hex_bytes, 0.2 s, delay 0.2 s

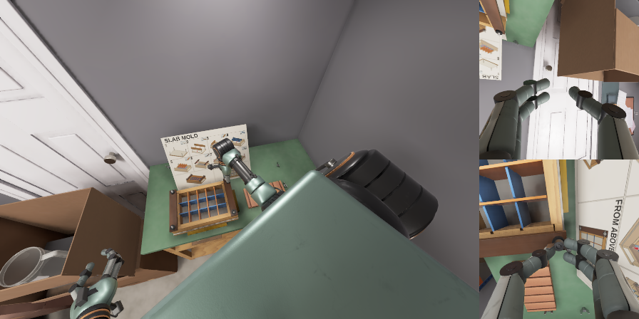R -65 730 424, 0 100 0, -20 0 98, 12, tips 0 -15 145, 12 15 146, -12 13 146. L -404 545 39, -57 42 70, -77 2 -64, 28, tips 0 23 145, 12 -22 146, -12 -22 146. Base. Camera 1687, 0 80 60, 100 0 0

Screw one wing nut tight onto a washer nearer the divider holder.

8007E88017F7803B82E848007ED800800800800800800800800800800800800800C7E800800800800800800800800800800800800
